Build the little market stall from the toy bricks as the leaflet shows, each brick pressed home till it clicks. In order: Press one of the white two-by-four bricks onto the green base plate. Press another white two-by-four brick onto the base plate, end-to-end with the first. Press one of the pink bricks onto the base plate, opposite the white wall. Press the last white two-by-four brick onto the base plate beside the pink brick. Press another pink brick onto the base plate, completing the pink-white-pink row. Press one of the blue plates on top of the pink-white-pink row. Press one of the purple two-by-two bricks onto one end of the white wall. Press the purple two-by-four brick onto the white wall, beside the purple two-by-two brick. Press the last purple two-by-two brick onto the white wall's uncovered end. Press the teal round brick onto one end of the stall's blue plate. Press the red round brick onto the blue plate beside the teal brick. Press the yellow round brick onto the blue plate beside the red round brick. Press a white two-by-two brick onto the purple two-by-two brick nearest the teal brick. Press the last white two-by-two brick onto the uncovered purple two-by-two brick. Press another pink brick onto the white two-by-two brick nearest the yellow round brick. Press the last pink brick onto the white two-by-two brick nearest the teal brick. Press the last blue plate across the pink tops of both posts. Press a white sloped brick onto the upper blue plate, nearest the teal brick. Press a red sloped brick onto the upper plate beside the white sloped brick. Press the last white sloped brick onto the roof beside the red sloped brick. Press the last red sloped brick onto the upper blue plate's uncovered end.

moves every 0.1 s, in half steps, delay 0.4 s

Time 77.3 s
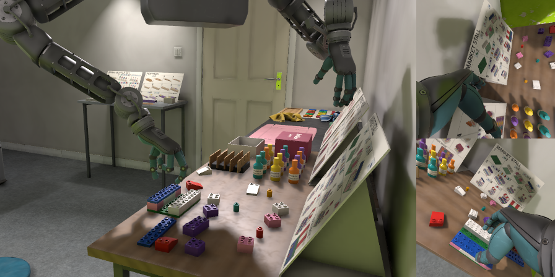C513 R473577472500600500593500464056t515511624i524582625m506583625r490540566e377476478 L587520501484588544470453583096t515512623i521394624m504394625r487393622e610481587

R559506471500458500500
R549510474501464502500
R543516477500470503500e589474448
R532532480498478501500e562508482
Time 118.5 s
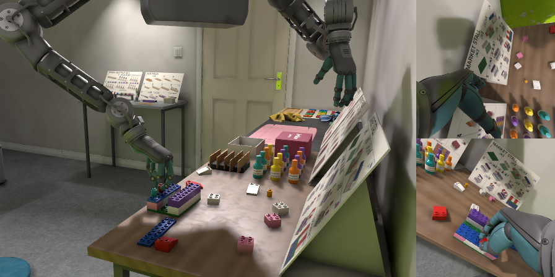C513 R468583474504600501591496459007t515535624i524554625m507558625r489543556e374480490 L587520501484588544470453583096t515512623i521394624m504394625r487393622e610481587

hold
R498502501
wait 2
R500500500t502510497i499495499m499494497
R500498500t501503499i500498499m500498499
R500494500t500499500i500501500m500501500
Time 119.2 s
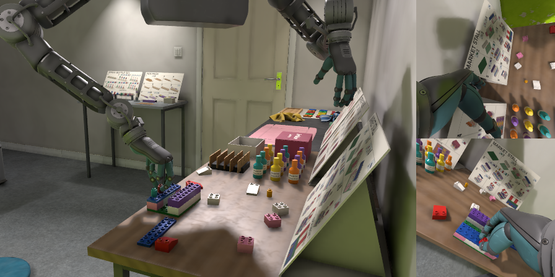C513 R468584473504600501591496459007t515535624i524554625m507558625r489543556e374480490 L587520501484588544470453583096t515512623i521394624m504394625r487393622e610481587

R503488500t500497500i500503500m501503500
R514476502t500495500i499505500m500505500
R532466505t500486500i499517500m500514500r500498504e506498485
R563474512t500490500i500515500m500510500r501497506e526522485
R591486515498500501500t500494500i500510500m500506500r501497507e548550490
R613496521500500503500r500499505e568570495
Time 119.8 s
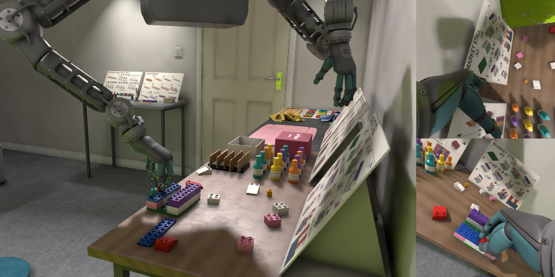C513 R469583474504600501591497459011t515533624i525556626m506560625r489543556e373480490 L587520501484588544470453583096t515512623i521394624m504394625r487393622e610481587

R620500523t500501500r500500504e582574497
R621500522500500503500e588572499
R621498522e595566501
R621498522e601558505
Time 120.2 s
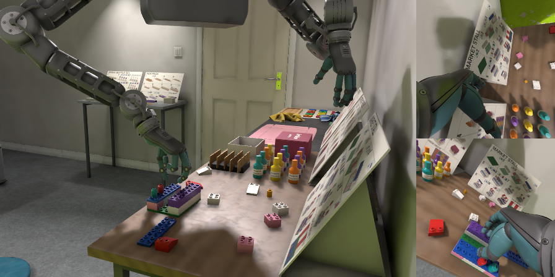C513 R480578475504600501591497459035t515522624i524571626m507571625r490540562e378484487 L587520501484588544470453583096t515512623i521394624m504394625r487393622e610481587

R620500523498502501500e606550508
R620500523
R620500523500500503500
R614502519
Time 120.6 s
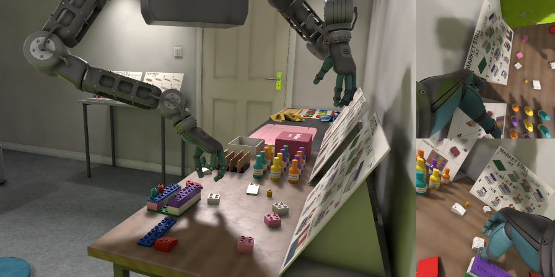C513 R505578480502600501591498459034t515522624i524571626m507571625r490540566e396499487 L587520501484588544470453583096t515512623i521394624m504394625r487393622e610482587

R603508518
R572524514
R542536508498500501500
R515536503
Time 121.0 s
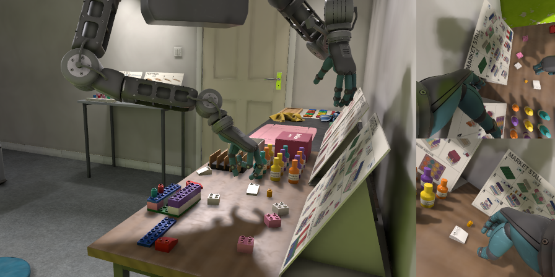C513 R530578485501600500591500458034t515522624i524571626m507571625r490540566e419508489 L587520501484588544470453583096t515512623i521394624m504394625r487393622e610481587

R506528501
R500518500
R499510498
hold
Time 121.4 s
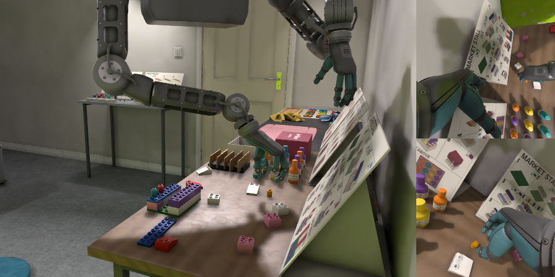C513 R546582487499600500591501458034t515522624i524571626m507571625r490540566e436511492 L587520501484588544470453583096t515512623i521394624m504394625r487393622e610481587

hold
hold
hold
hold
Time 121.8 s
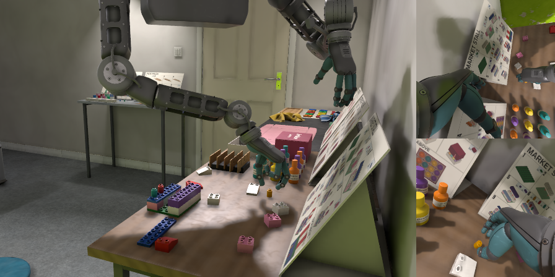C513 R547587488499600500591500458034t515522624i524571626m507571625r490540566e438511494 L587520501484588544470453583096t515512623i521394624m504394625r487393622e610481587

R500510503502500499500t500505500i500494500m500495500e502500496
R498520504e502500499
R498524504t500505500i500494500m500495500e504502502
R500520503t500504500i500494500m500495500
R500514500t500504500i500494500m500495500
R502508499t500504500i500494500m500495500
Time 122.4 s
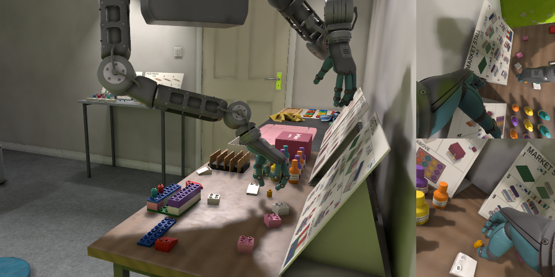C513 R546587487500600500591500458034t515523624i524571626m507571625r490540566e438511493 L587520501484588544470453583096t515512623i521394624m504394625r487393622e610481587

Rt500504500i500493500m500495500
Rt500504500i500493500m500495500
Rt500505500i500493500m500495500
Rt500501500i499497499m500499500
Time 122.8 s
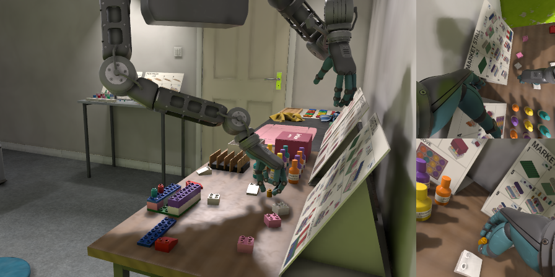C513 R546592488500600500591500458018t515530624i524562626m507563625r490540566e439511494 L587520501484588544470453583096t515512623i521394624m504394625r487393622e610482587

Rt500507498i498496498m500497498r500500499
Rt501513496i498495497m499495497r500500497
Rt502516495i498493497m499494497
Rr500500497
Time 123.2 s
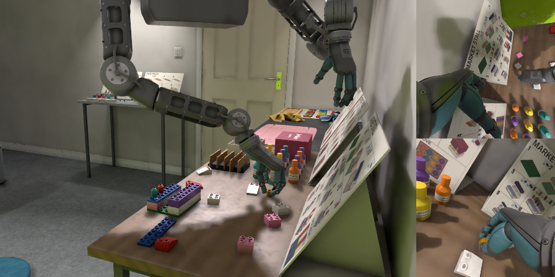C513 R546592488500600500591500458010t515532625i525555627m507558626r490540566e439511494 L587520501484588544470453583096t515512623i521394624m504394625r487393622e610481587

R500492500t502515495i498491497m500492497r500500497
R499480498
R499456498t501514495r500500497
R492438499
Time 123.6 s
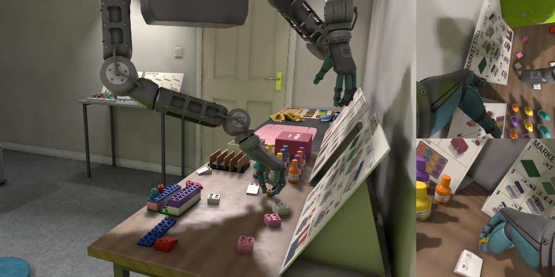C513 R546592488500600500591500458007t515534624i524554626m506558625r490540563e439511494 L587520501484588544470453583096t515512623i521394624m504394625r487393622e610481587

R460434498i498492497r500501497
R421444496
R385468494500500500500e385480484
R368490494i498493497r500501499e375468487
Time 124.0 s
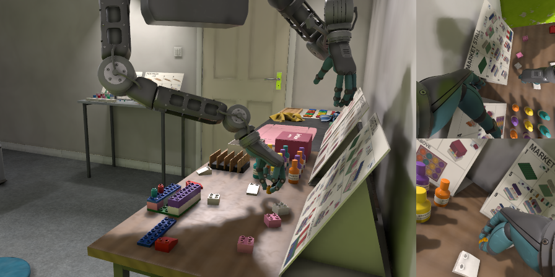C513 R546588488500600500591500458007t515534624i524554626m506558626r490540560e437511493 L587520501484588544470453583096t515512623i521394624m504394625r487393622e610481587

R360502493e370458493
R358504495e374448498
R360504493r500501499
R361502492
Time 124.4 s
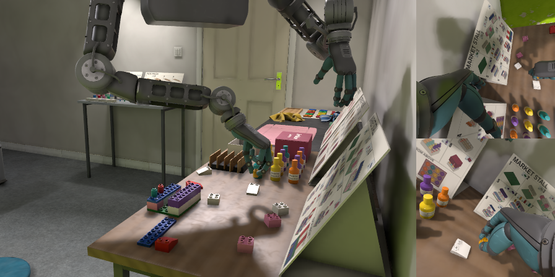C513 R533576487501600500591500458007t515534624i524554626m506558626r490541557e421509490 L587520501484588544470453583096t515512623i521394624m504394625r487393622e610481587

R369502492
R380504493
R405508496
R430514499
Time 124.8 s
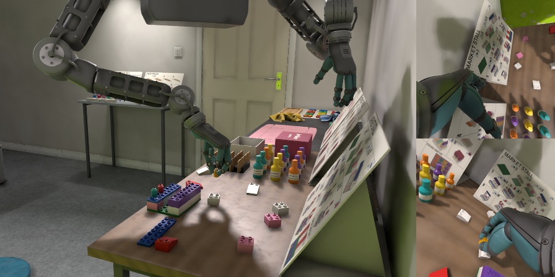C513 R504576486501600500591499458007t515534624i524554626m506558626r490542556e395499490 L587520501484588544470453583096t515512623i521394624m504394625r487393622e610481587

R460520498
R480524498
R496518498
R500512500
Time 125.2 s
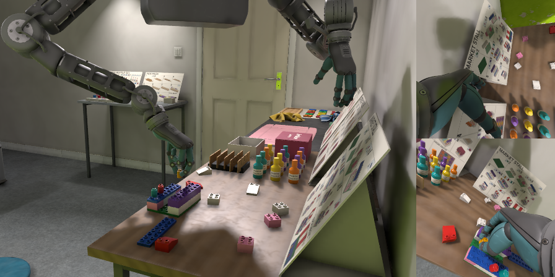C513 R479577484501600500591500458007t515534624i524554626m506558626r490543556e377485491 L587520501484588544470453583096t515512623i521394624m504394625r487393622e610481587

hold
hold
hold
hold
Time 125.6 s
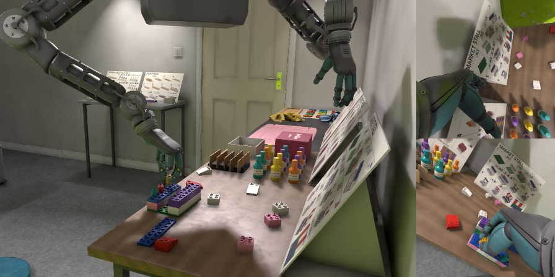C513 R473581484501600500591500458007t515534624i524554626m506558626r490543556e375483493 L587520501484588544470453583096t515512623i521394624m504394625r487393622e610481587

hold
R503502500498500501500
R503504500496500501500
R501508502
R500508503
R500506500
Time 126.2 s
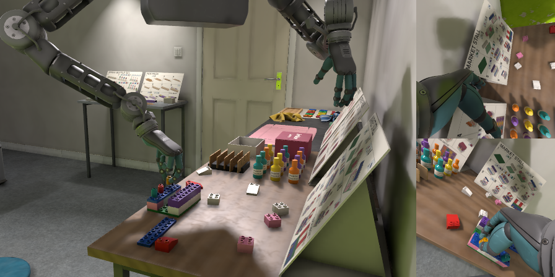C513 R473581484500600500591500458007t515534624i524554626m506558626r490543556e375483493 L587520501484588544470453583096t515512623i521394624m504394625r487393622e610481587

R500504500
hold
hold
Ri499493498m499491496
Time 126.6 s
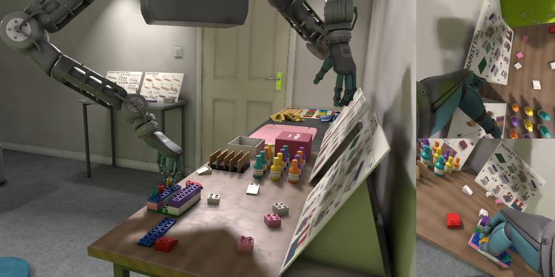C513 R474583484500600498591499458007t515534624i524554626m506558626r490543556e376484494 L587520501484588544470453583096t515512623i521394624m504394625r487393622e610481587

hold
hold
R500506500e503502495
R500512500e505504496
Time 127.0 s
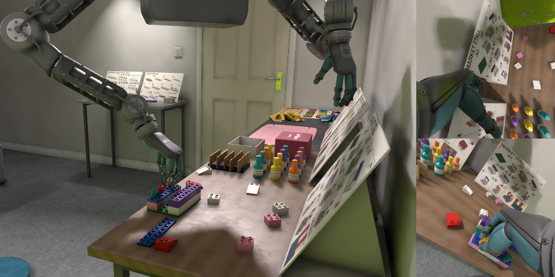C513 R474583484500600498591499458007t515534624i524554626m506558626r490543556e376485494 L587520501484588544470453583096t515512623i521394624m504394625r487393622e610481587

hold
hold
R500502500
hold
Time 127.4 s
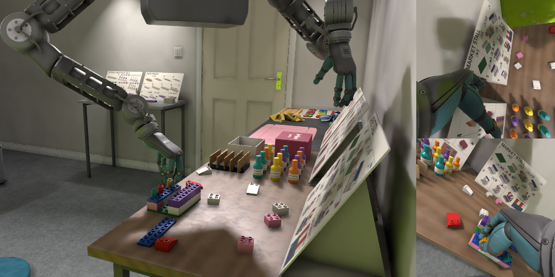C513 R474584484500600498591499458006t515535624i525553626m505558626r490543556e376485494 L587520501484588544470453583096t515512623i521394624m504394625r487393622e610481587

hold
R500500500t500510497i499496498m500494497
R500496500t500504499i499499499m500498499
R500492500t500499500i500501500m500501500
R502486499500502500500t500497500i500503500m500503500
R509476495500512500500t500495500i500505500m500504500
R521470494500522500500t500483499i500523499m500515499r500498504
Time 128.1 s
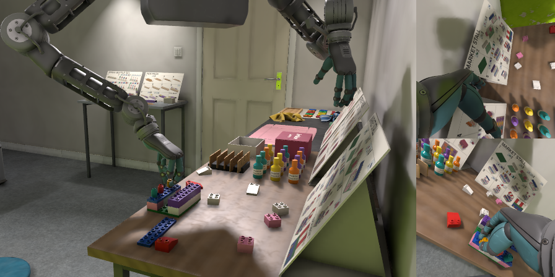C513 R474584484500600498591499458006t515534624i525553626m505557625r490543556e377485493 L587520501484588544470453583096t515512623i521394624m504394625r487393622e610481587

R534476491500538500500t500476500i501525500m500520500r500499505
R541486488500550500500t500483500i499521500m501518500r500499506
R550494486502558499500r500499506e546558553
R553498484502562499500t500499500e562564556
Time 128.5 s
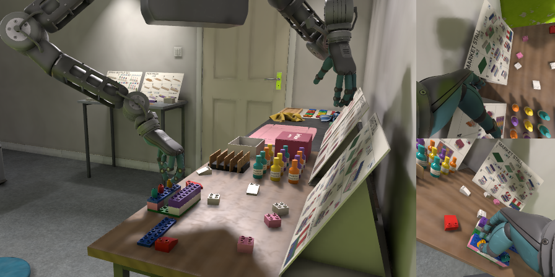C513 R474581484500600498589499455012t515531624i525556625m505561626r490543556e376484494 L587520501484588544470453583096t515512623i521394624m504394625r487393622e610481587

R556500484500566500500r500499503e575566560
R554500485500566500500
R554500485500566500500r500500501
R553500484500564500500
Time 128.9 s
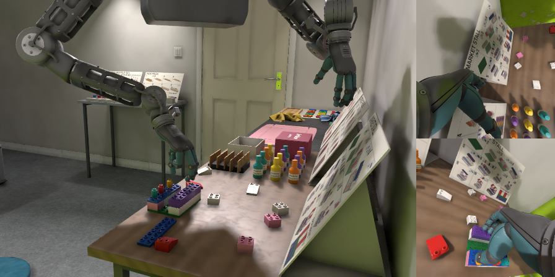C513 R484578481500600499566500425057t515510624i524582626m506582625r490541564e382493502 L587520501484588544470453583096t515512623i521394624m504394625r487393622e610481587

R552504485500560500500
R547510486499554498500
R537522489499544498500
R527532492500532500500e565514508
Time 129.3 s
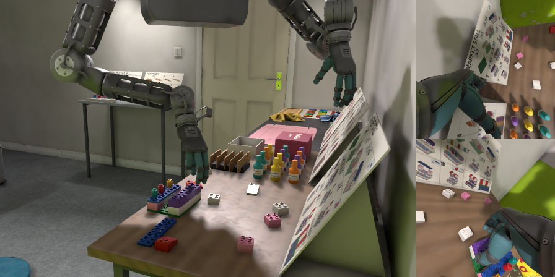C513 R495578478500600500525500403057t515510624i524582626m506582625r490540566e399505515 L587520501484588544470453583096t515512623i521394624m504394625r487393622e610481587

R513534494500518500500
R506528498
R500518500
R500510500500500500500
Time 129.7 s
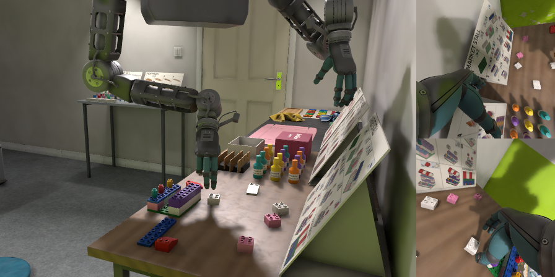C513 R504581475500600500489500401057t515510624i524582626m506582625r490540566e419512523 L587520501484588544470453583096t515512623i521394624m504394625r487393622e610481587

R500504500
hold
hold
hold
